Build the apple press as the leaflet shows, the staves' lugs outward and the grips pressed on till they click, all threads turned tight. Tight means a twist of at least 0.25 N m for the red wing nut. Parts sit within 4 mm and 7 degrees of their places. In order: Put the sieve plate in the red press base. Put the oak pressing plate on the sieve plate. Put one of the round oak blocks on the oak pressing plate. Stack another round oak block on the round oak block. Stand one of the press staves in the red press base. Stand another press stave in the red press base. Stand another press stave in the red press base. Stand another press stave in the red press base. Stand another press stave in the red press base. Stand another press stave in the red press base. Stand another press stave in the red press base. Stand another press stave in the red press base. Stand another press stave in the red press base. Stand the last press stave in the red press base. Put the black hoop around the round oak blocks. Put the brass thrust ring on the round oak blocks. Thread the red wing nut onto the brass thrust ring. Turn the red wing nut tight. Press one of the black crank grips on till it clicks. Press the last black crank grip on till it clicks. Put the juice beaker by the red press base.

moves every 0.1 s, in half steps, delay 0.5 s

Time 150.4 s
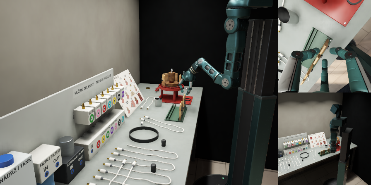C517 R586623664487599504594514469034t500475653i522513653m478513653e640588600

R500540498
R500530498
R500522498
R500516500t500503500i497498500m503498500
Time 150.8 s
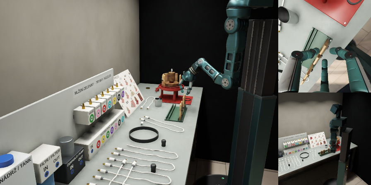C517 R586624664486599505594514469034t500475653i522513653m478513653e640588600

R500512500t500506500i495497500m505497500
R500510500i495497500
Rt500503499i496498498m504498498
Rt500509496i488493494m512493494
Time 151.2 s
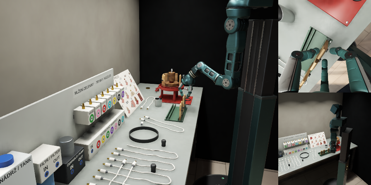C517 R586631663487599504594513470034t500475653i522513653m478513653e641588599

Rt500504499i495497498m505497498
Rt500509497i490494496m510494496
Rt500516492i484491490m516491491
Rt500521488i479487485m521488485
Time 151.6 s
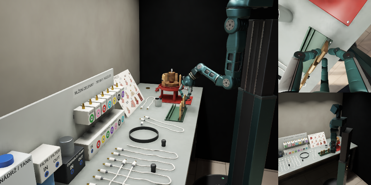C517 R586633664487599504594513470023t500480653i517510653m483510653e641588598

Rt500520489
R500496500t500522488i482489487m518490487
R500488500m516491489
R500476500
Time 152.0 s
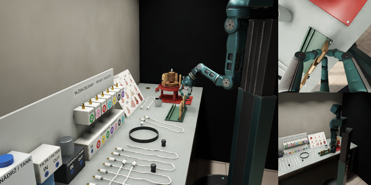C517 R586633663487599504594513470011t500482652i510506650m490506650e641588598

R500468500
R498464502
R498466502
R500476500
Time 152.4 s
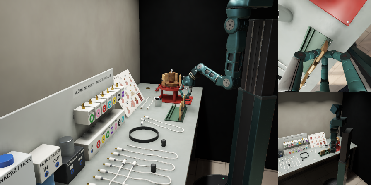C517 R586632663487599504594513470007t500481652i507504648m493504648e641588599

hold
hold
hold
R486496511506466496500
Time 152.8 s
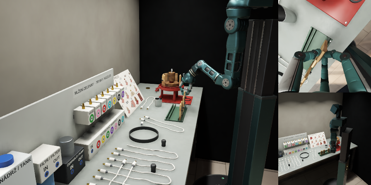C517 R586625664487599504594514470007t500481652i506504648m494504648e640588600

R471494523514432491500
R456494538516414491500
R450498544514414489500
R444498553514414489500
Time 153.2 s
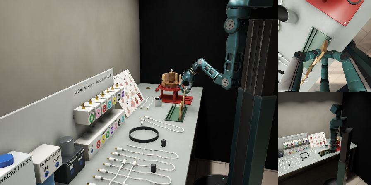C517 R586624663487599504594513470007t500481652i506504648m494504648e640588600

R443500555516412491500
R441502557518412491500
R439502559520414491500
R439502559522416491500
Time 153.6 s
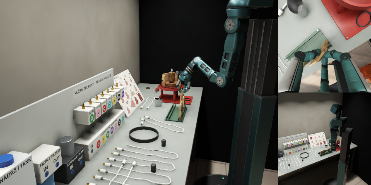C517 R578623670491599508597507523007t500481652i506504648m494504648e632587615

R441500557522416491500
R442498553524414491500
R442494551524414491500
R444488543520414491500
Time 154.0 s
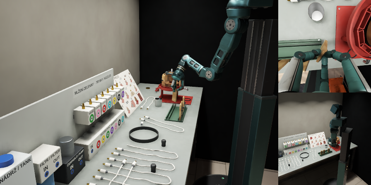C517 R565623684490598516560493580006t500481652i506504648m494504648e619579633

R450480534516412491500
R459472526512412489500
R469466518507410488500
R481458513505410486500
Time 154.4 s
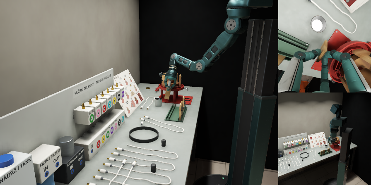C517 R554623694486596523511478597006t500481652i506504648m494504648e605566645

R490452510503410486500
R499450512501410486500
R503450512501410484500
R509450512501412484500
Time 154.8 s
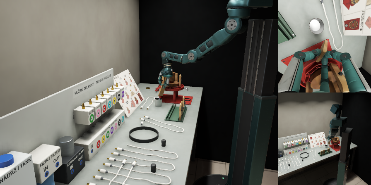C517 R545618700479596521451471582006t500481652i506504648m494504648e593550653

R513454511503412482500
R521460513505414480500
R525466515507416480500
R531474519507416478500
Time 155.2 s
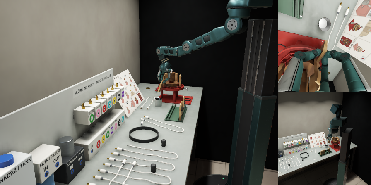C517 R544607702480598507406479528006t500481652i506504648m494504648e585536657

R535482522509414478500
R533492526509414480500
R527500529509418482500
R517510521507448488500
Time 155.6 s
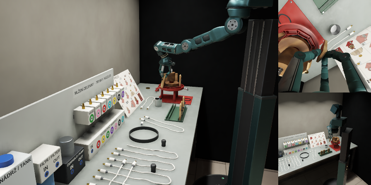C517 R548600705490599501403490476006t500481652i506504648m494504648e585539654

R506516508504478496500
R500516500
R498512498500500500500
hold
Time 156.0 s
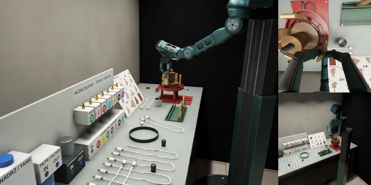C517 R555597710503600505434506425006t500481652i506504648m494504648e589551649

R500500500
hold
hold
hold
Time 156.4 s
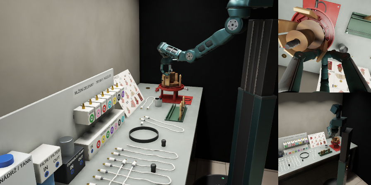C517 R556600711504600507441508419006t500481652i506504648m494504648e590553648

R500504498
R500506498
R500508498498498502500
R500508498
R502508500500500500500
R500510500
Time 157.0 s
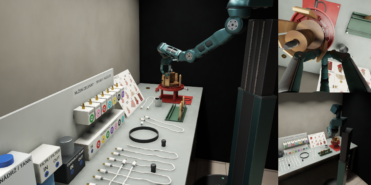C517 R556600711504600507441508419006t500481652i506504648m494504648e590553648

R500512500
R500512498
R500512498
R500512500
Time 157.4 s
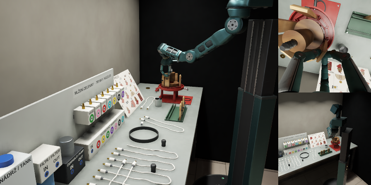C517 R556602711503600506442507419006t500481652i506504648m494504648e591554648

R500512500
R500512500
R500510500
R500506500
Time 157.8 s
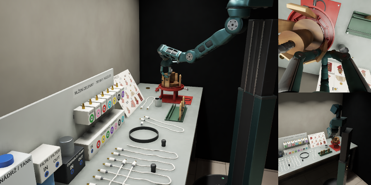C517 R556605711504600507442507419006t500481652i506504648m494504648e591554647

hold
hold
Rt500512495i491495495m508495495
Rt500500501i499500500m501500500
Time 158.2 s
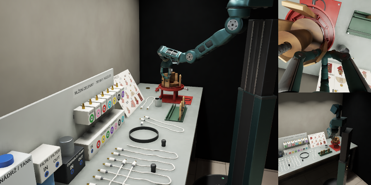C517 R556607711504600507442508419006t500481652i506504648m494504648e591554647

Rt500499500i501500500m499500500
Rt500499500i502501500m498501500
Rt500499499i502501500m498501500
Rt500498499i503501500m497501500
Rt500498499
hold
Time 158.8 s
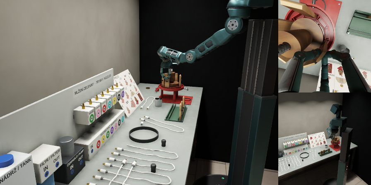C517 R556607711504600507442508419009t500479654i507504649m493504648e591554647

Rt500501500i505503501m495503501
Rt500501500
R500498500t500498500i508504502m492504502
R500492500t500498500i507504503m493504503
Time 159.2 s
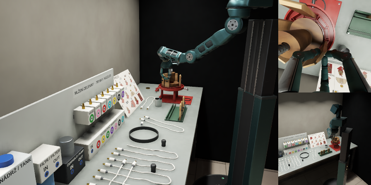C517 R556608711504600507442508419014t500476652i510506648m490506648e591554647

R500486500i506504503m494504503
R500480500i504503502m495503502
R500470500
R500460500i502501500
R507458486
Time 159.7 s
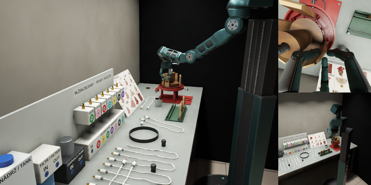C517 R556607711504600507442508419024t500476652i516509650m484509650e591554647

R518466461500502498500
R529484433498500496500
R536502412496496496500
R541522398494486496500
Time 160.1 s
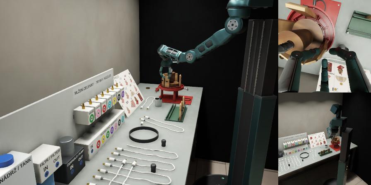C517 R556601711504600507442508419033t500475652i521512652m478512652e591554648

R543538388492476496500
R540548384488462497500
R540552384488448497500
R541554388490436498500
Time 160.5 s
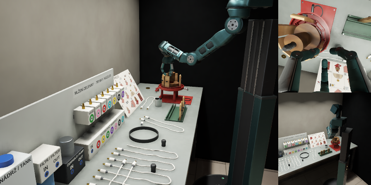C517 R560597702505600506442508419034t500475652i522513652m478513652e594563640

R541556390490430500500
R535554400492432502500
R528550417494440502500
R519542443496458500500
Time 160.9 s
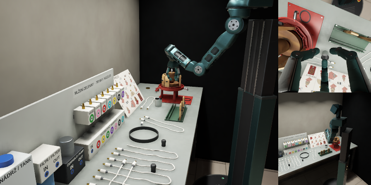C517 R568605679506600501460504409034t500475652i522513652m478513652e607578624

R509532474496480500500
R500522494
R498514502
R500508502500500500500
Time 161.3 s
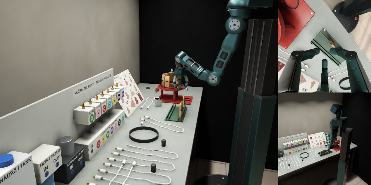C517 R576616657506600499506499400034t500475652i522513652m478513652e627587608

hold
hold
hold
hold
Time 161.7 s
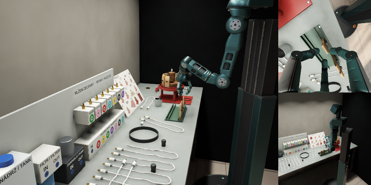C517 R578622652506600498520497402034t500475652i522513652m478513652e631588605

R500518500
R500536500
R502540498
R502532498
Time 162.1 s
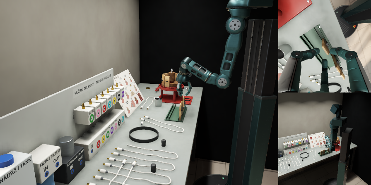C517 R578623652506600498521497402034t500475652i522513652m478513652e632588605

R500524498
R500518500t500502500i498499500m502499500
R500512500t500505500i496498500m504498500
R500508502
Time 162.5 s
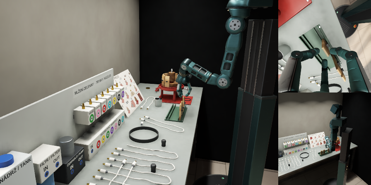C517 R578627652506600498521497402034t500475652i522513652m478513652e633588604

R500504500t500504500i496498500m504498500
Ri498499499m502499499
Rt500508497i490494495m510494495
R500500500t500504500i497498500m503498500
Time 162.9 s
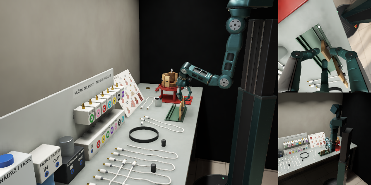C517 R578632652506600498520497402032t500476652i521512652m479512652e634588604

Rt500503501i501501502
Rt500501499i497498499m502499499
Rt500509495i486492492m512493493
Rt500516490i476486484m521488486
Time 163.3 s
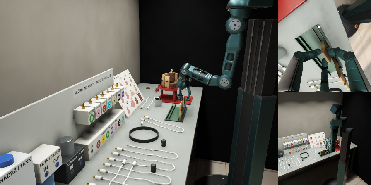C517 R578633652506600498520497402023t500481652i517510652m483510652e634588604

Rt500517490i477486484m520488486
R500498500t500513492
R500492500t500510494
R500484500m515491489
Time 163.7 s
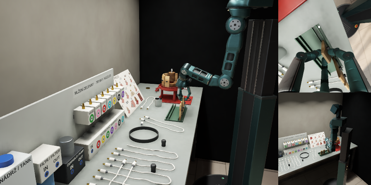C517 R578633652506600498520497402017t500485652i516509652m487508651e634588604

R500472500
R500464500
R498464500
R500470500
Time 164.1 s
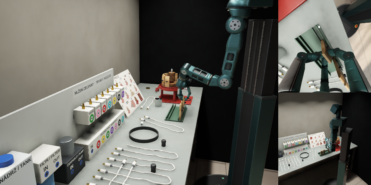C517 R578632652506600498520497402007t500492647i516509651m492504648e634588604

R500482500
hold
hold
hold
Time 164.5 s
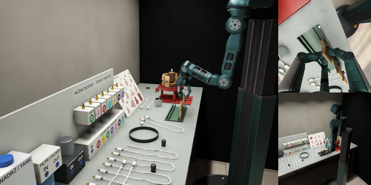C517 R578627652506600498520497402007t500492647i516509651m492504648e633588604

R501486528498514502500
R503470558498528502500
R502454586496538502500
R503448600496542500500
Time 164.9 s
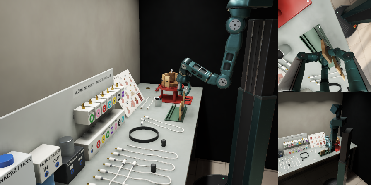C517 R578624652506600498520497402007t500492647i516509651m492504648e632588605

R503442612496546500500
R504440618494546498500
R504440620494542498500
R504442622496536500500
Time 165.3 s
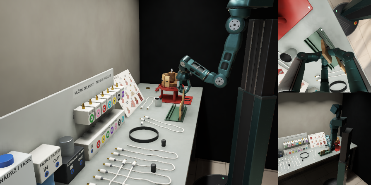C517 R578617664504600495501495400007t500492647i516509651m492504648e626586611

R502450618498528500500
R499460612498522502500
R497474598500514502500
R498486578502508502500
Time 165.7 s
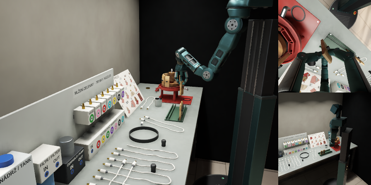C517 R579605688502599489470490405007t500492647i516509651m492504648e612578631

R498502544
R499512514
R500516498
R500510496
